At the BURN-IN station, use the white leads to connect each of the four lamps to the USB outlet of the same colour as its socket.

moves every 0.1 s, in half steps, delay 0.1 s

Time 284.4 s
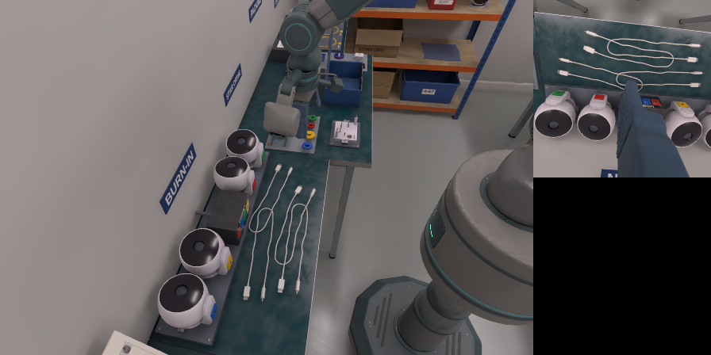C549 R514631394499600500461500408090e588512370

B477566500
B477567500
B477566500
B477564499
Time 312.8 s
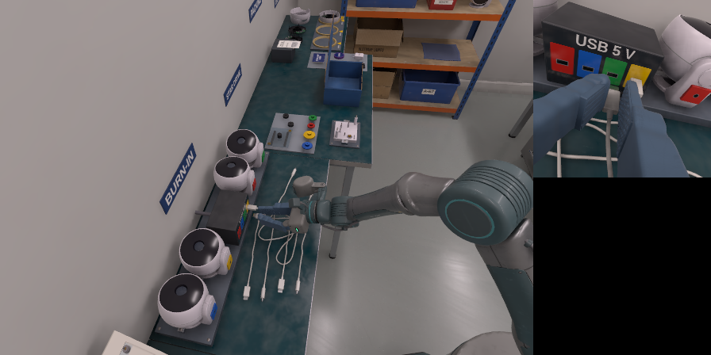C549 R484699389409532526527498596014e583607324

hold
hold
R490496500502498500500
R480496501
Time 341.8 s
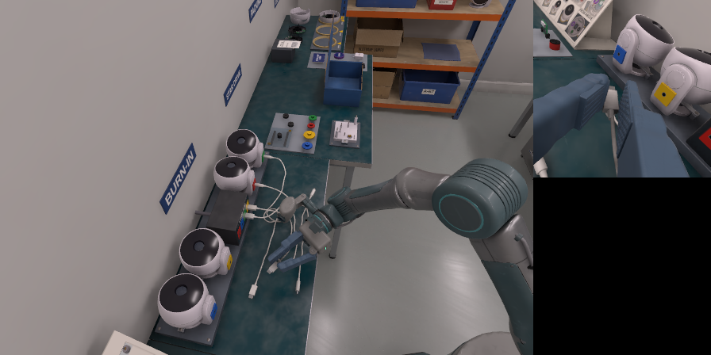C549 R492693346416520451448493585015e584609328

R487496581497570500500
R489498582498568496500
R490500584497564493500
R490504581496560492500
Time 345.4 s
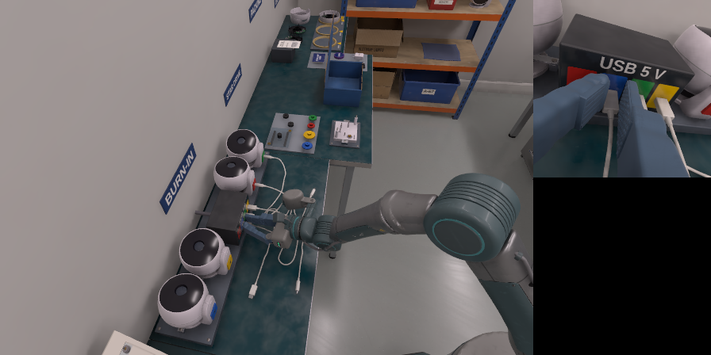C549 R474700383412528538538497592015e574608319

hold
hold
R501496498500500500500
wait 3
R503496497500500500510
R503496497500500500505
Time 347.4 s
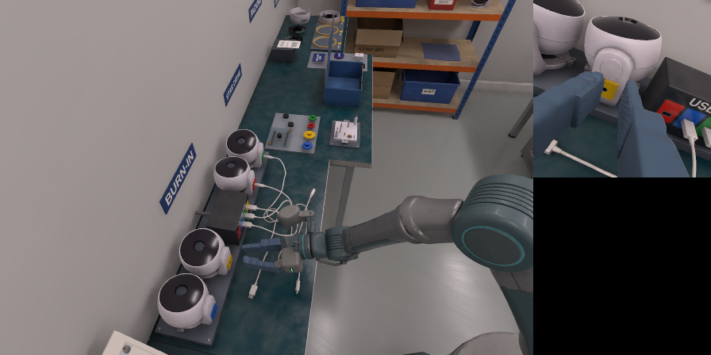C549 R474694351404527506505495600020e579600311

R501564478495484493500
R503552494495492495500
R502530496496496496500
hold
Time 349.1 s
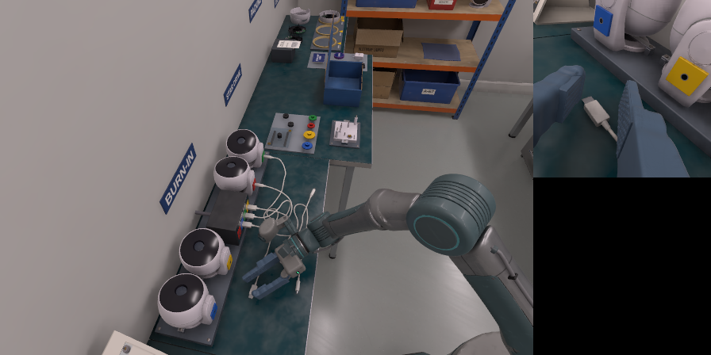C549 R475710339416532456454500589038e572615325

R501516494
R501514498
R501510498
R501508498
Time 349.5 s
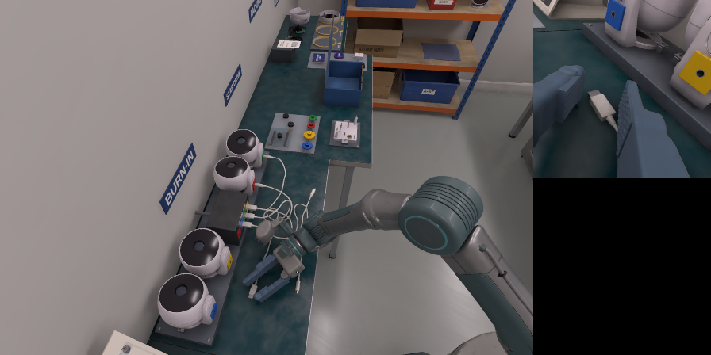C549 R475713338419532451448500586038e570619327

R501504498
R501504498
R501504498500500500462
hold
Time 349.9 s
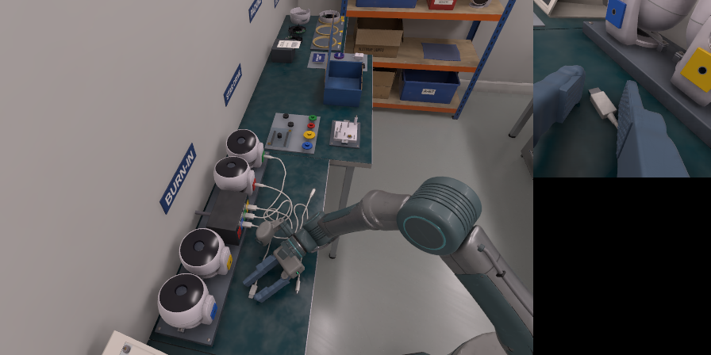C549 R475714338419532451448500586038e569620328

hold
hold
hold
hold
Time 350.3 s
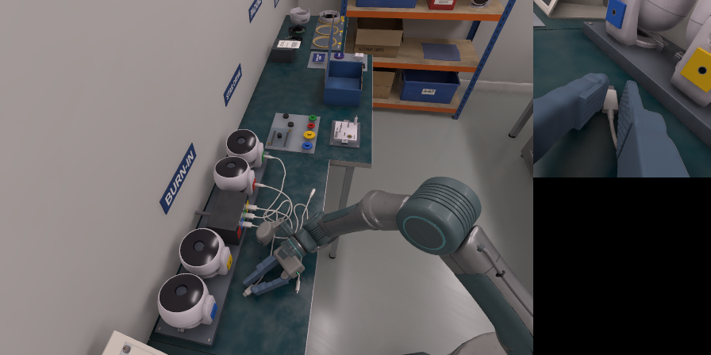C549 R475714338419531451448500585015e569620328

hold
hold
R501480498503502499500
R501452498505504503500
R499418502507518509500
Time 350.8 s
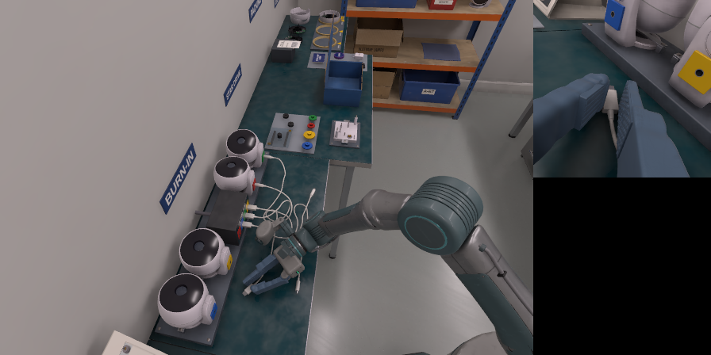C549 R475711338418532452449499586015e570619327

R499404509504536512500
R506418532500550510500
R518446559498558509500
R524474579497560505500
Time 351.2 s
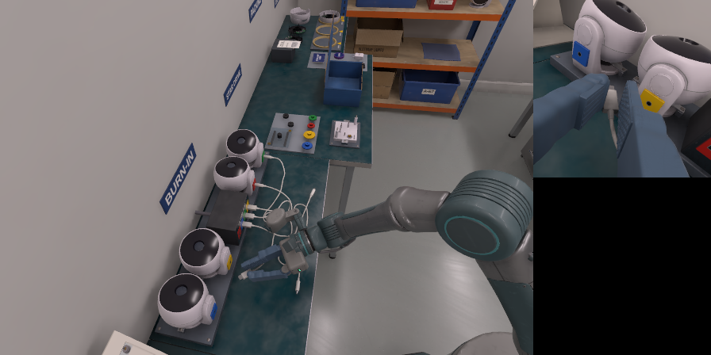C549 R475694343406526478476494597015e578605317

R528490586496560500500
R533498589497560497500
R532504588497556495500
R519516578496548494500
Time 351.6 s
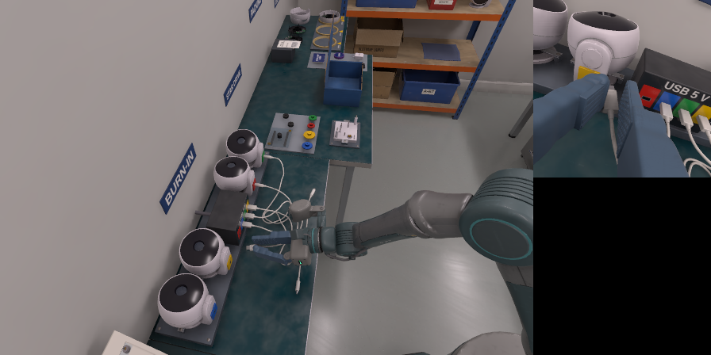C549 R482692362405526520519497598015e583599312

R503528566495536495500
R490532540497522495500
R485526516
R488514503
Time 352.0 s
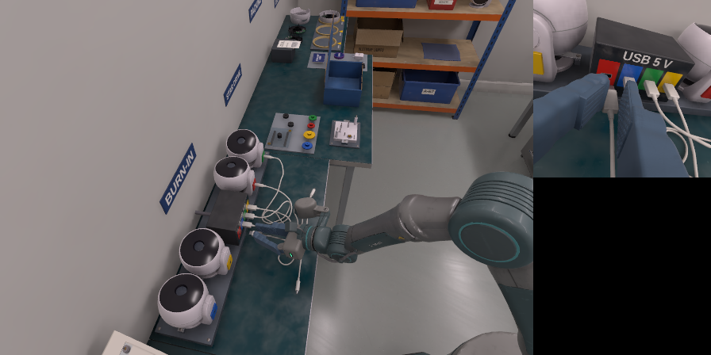C549 R482698374413530539541499591015e580601312

R496502500500500500500
hold
hold
R490498498
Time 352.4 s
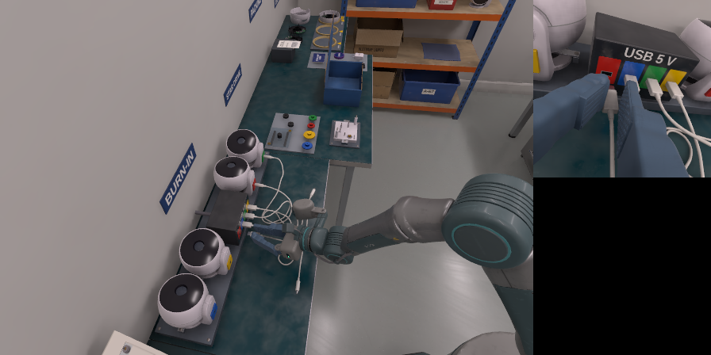C549 R481699374413531539541499591015e578602313

R480498500502500499500
R478498501
R481496501
R485496501
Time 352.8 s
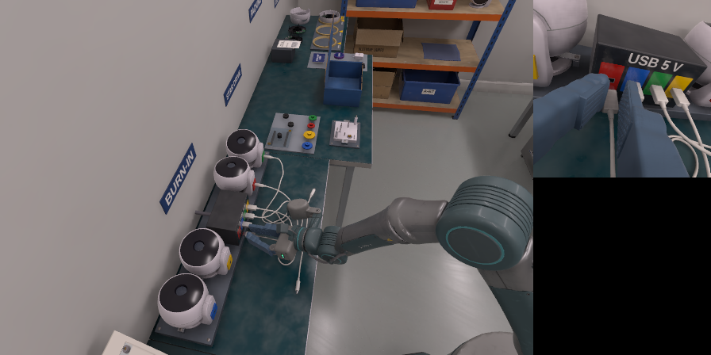C549 R477700374413531539541498591015e576603313

R490498502
R490498502
R487496501
R481496501
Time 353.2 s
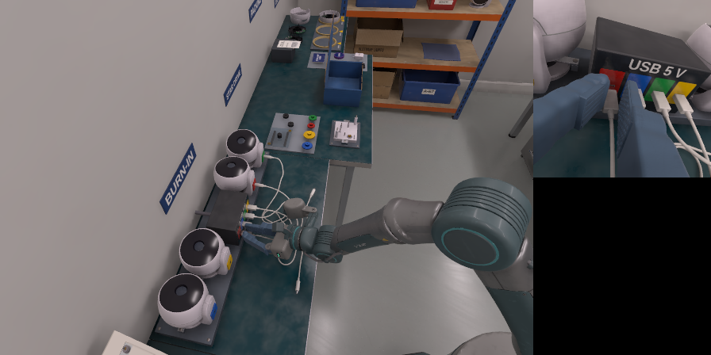C549 R474700375413531539541498591015e575604313

R475498503
R465498505
R460498507
R465496505503500503500
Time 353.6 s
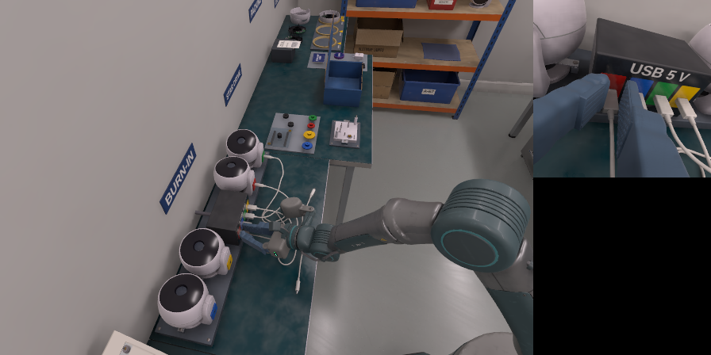C549 R472700376414532539540498591015e574605314

R470496505
R482496504
R496496499
R500496500
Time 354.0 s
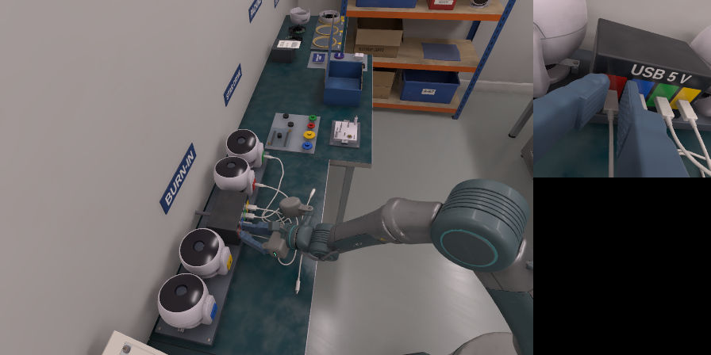C549 R472700375413532538540498592015e573605314

R503496497
hold
hold
R501496497500500500510
R503496497500500500505
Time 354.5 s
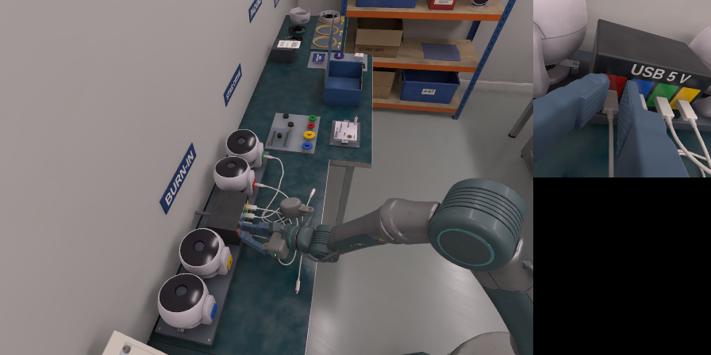C549 R472700375413531539540498592015e574605314

hold
hold
R503494497
R510478492501500502500
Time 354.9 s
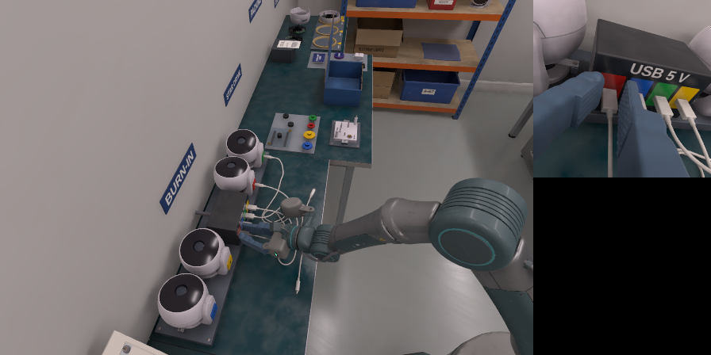C549 R473700375413531539540498592020e574605314

R523460486504496505500
R536460469509480507500
R545472455511464507510
R547486449507454509500
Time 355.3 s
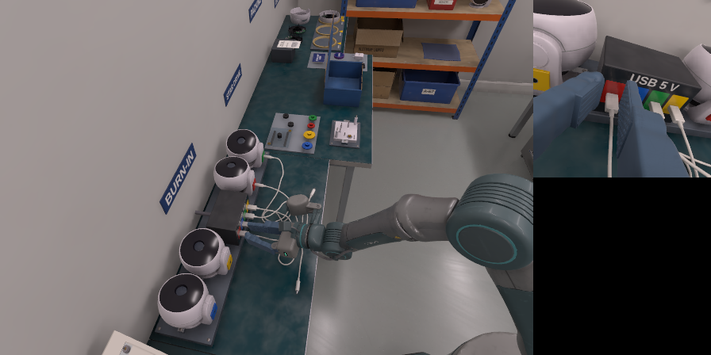C549 R478693371409526532531495595020e579601312

R544492446506448510500
R542498446504444511500
R541498446501440512500
R543498447500436510500
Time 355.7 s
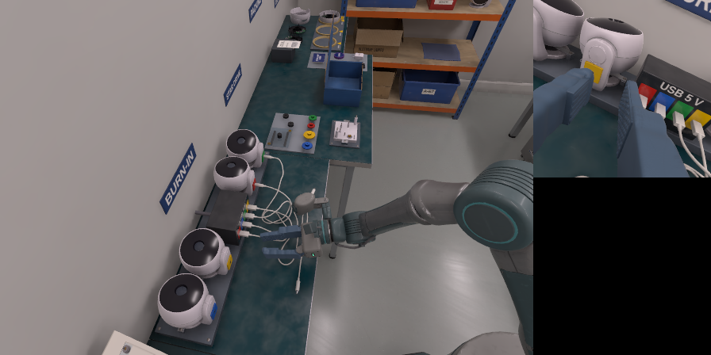C549 R488692360402518496494492600030e585602320

R543498448502430506500
R546498447505426502500
R551502446506422497500
R552512444508418490500
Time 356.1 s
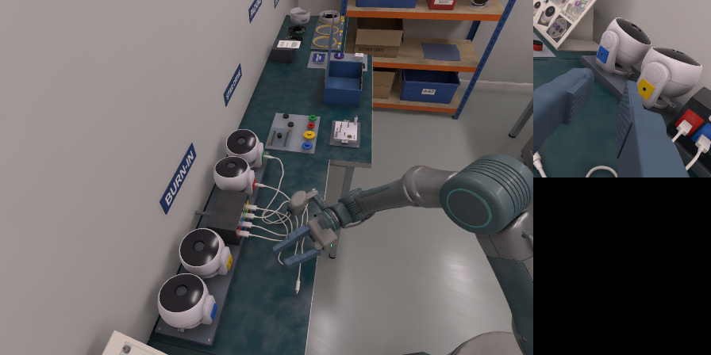C549 R497691349416516448446489584030e586609330

R550524450511418483500
R538544460511424478500
R525558473511434477500
R512554484506458485500
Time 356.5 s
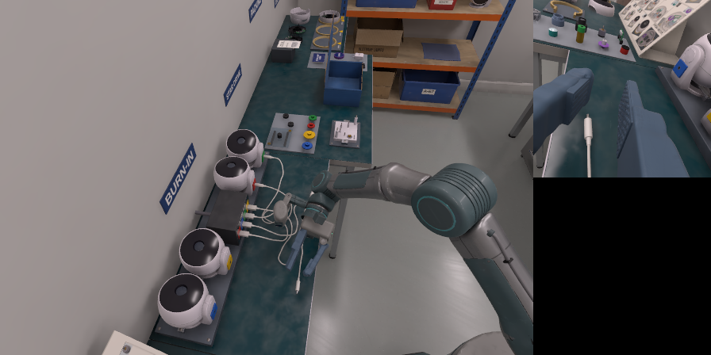C549 R506699340460530413408495540030e579620336

R504536489500484492500
R502516493
R501504498500500500500
hold
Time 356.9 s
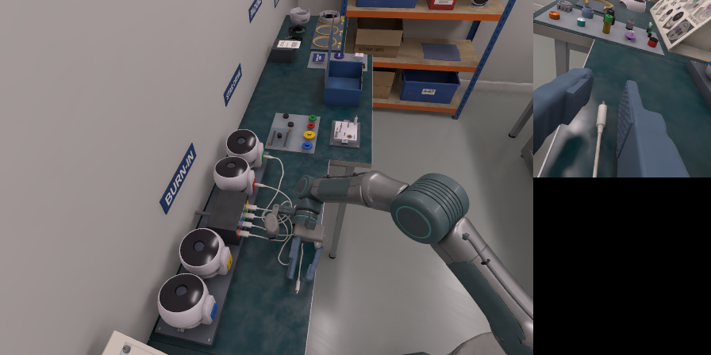C549 R507706338474533409404500528030e572629338

R501498498
R501498496500500500489
R503510491
R509524487
R507528489
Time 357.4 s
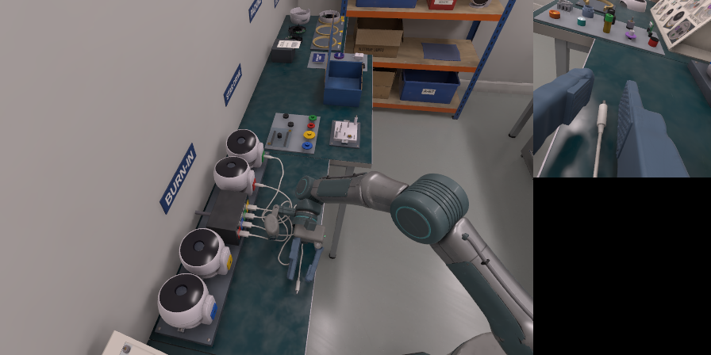C549 R507707338474532409404500528024e572629338

R503524495
R501518497
R501512498
R501506498
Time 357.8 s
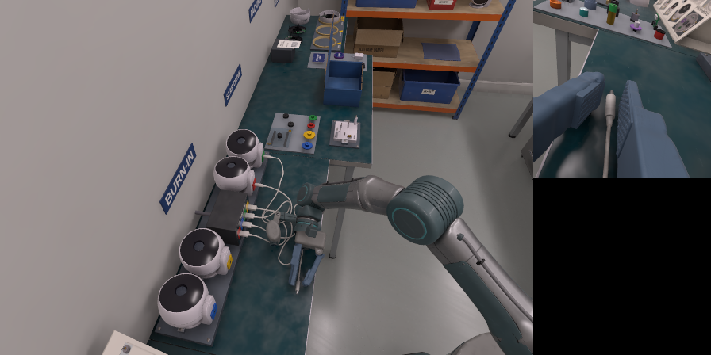C549 R508713337474532409404500528019e571632339

R501504498
hold
hold
R499502498500500500481
hold
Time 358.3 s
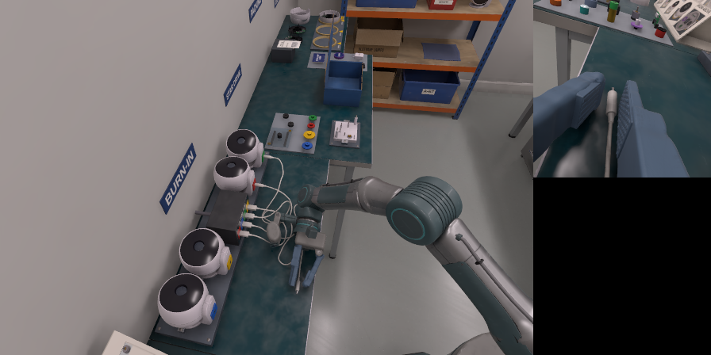C549 R508714337474532409404500528019e571632340

hold
hold
hold
R499502498502500499500
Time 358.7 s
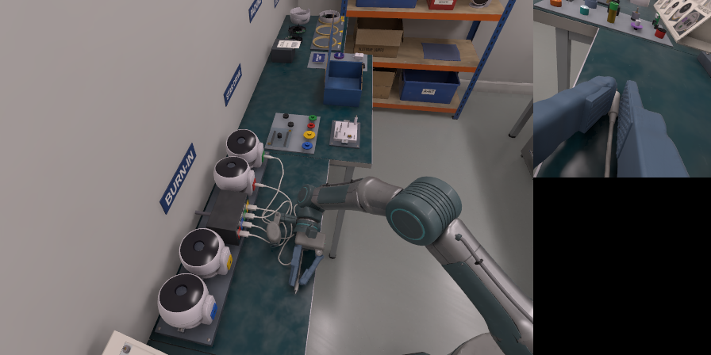C549 R508714337474532409404500527008e571633340

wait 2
R499480498504500501500
R499458498511502501500
R500438500529516486500
R499434502548530469500
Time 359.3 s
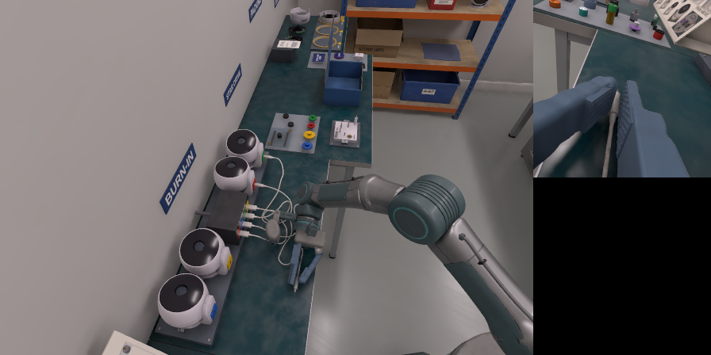C549 R507710337473535410404499528008e572629338

R496438500559540464500
R487450498559546467500
R477468491557548473500
R468484481553546480500
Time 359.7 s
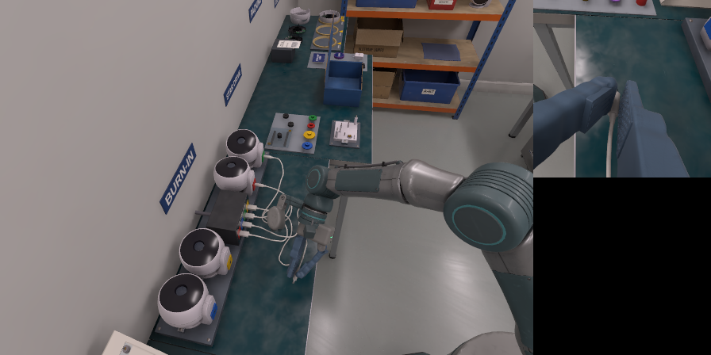C549 R506698337464572440417504555008e584601317

R462494477549544490500
R462498478545544499500
R464498476540544508500
R463496475535542515500
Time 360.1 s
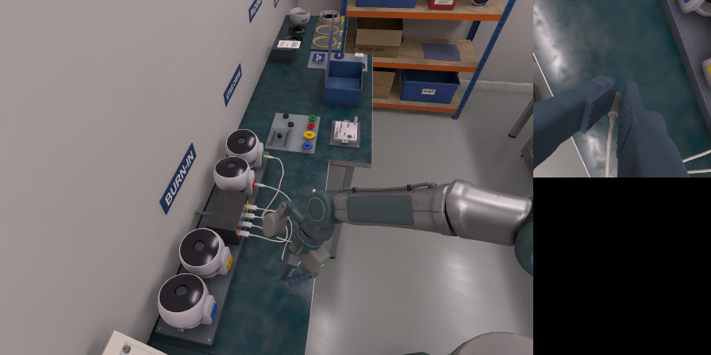C549 R498696333458589484440486579008e591588296

R462496477528538523500
R461496475523536530500
R462494473519532535500
R461492472516528542500
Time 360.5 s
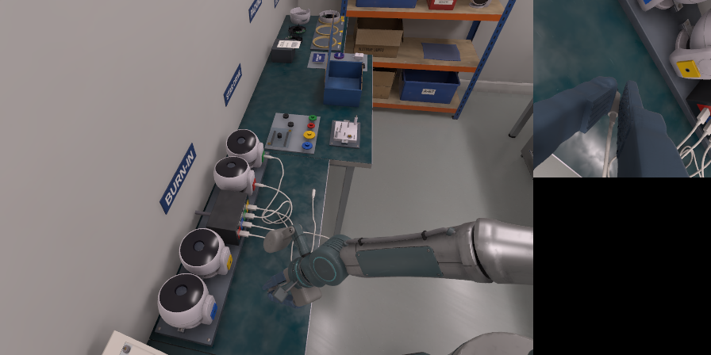C549 R490695328444581517470461587007e594585285

R459492471511524543500
R457492468507520545500
R453492465501516550500
R452494464497510553500
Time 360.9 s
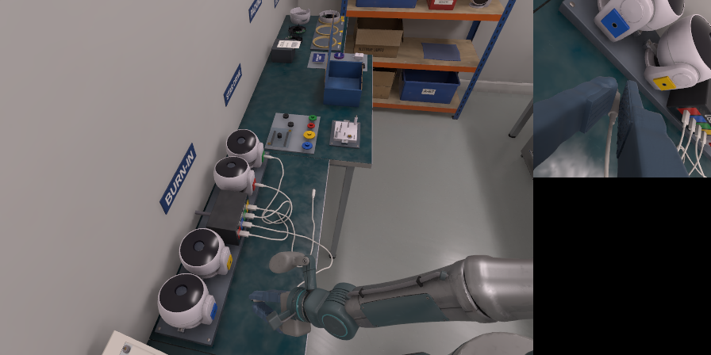C549 R481694321427558535501449586007e589586281

R450508473492506548500
R453520482489504542500
R464524494491500526500
R477522501497500513500
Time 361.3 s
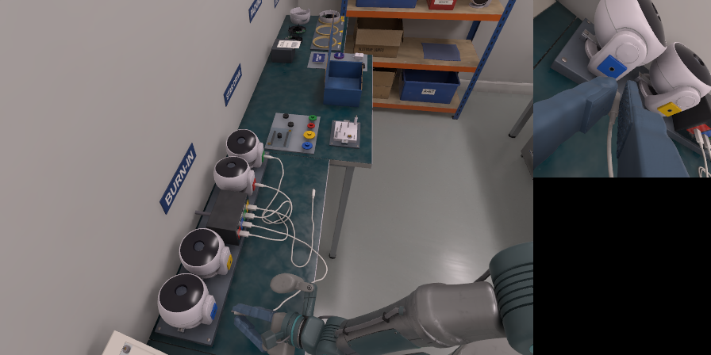C549 R470696315413532538523458588007e573594281

R490510505
R499502501
hold
hold
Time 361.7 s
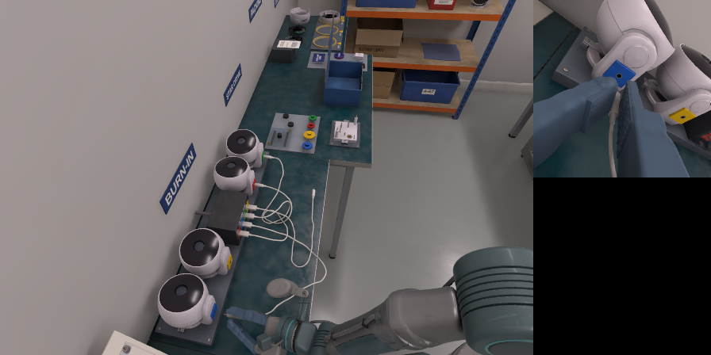C549 R467699315411528537525461589007e567598282

hold
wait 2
R503496503
hold
hold
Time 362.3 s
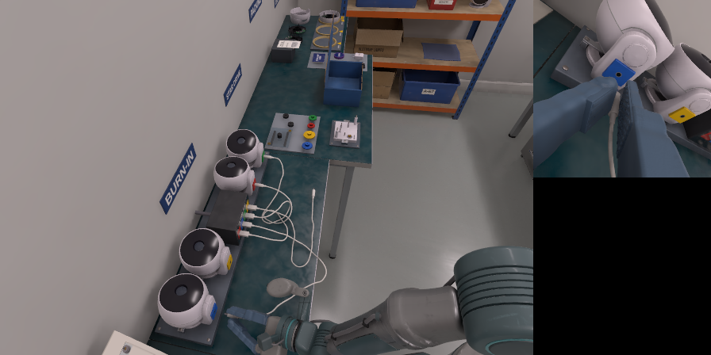C549 R467699315411528537525461589007e568598282

R503498500
hold
R496498501499500499500
R483496503499500496500
R479494505
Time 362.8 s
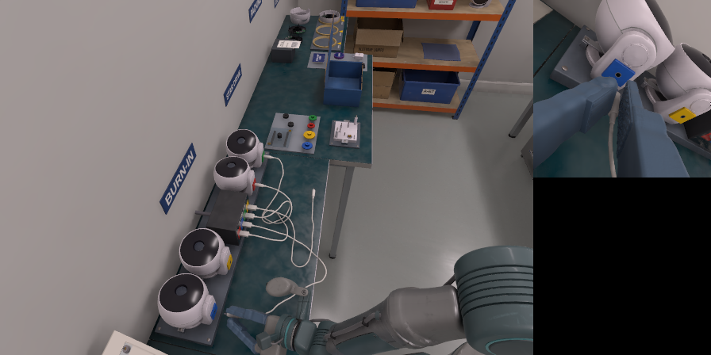C549 R466699316412529537525461589007e568598282

R480494504500500497500
R486496503
R489496503
R490498502
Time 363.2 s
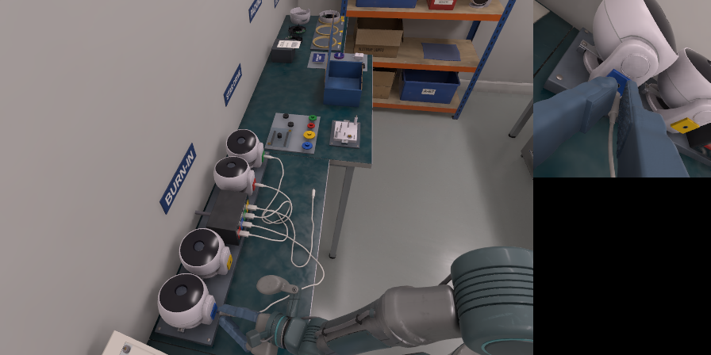C549 R461699317412531537524461589007e567599282

R489498503
R486496504
R479496506500498503500
R478498504502498504500
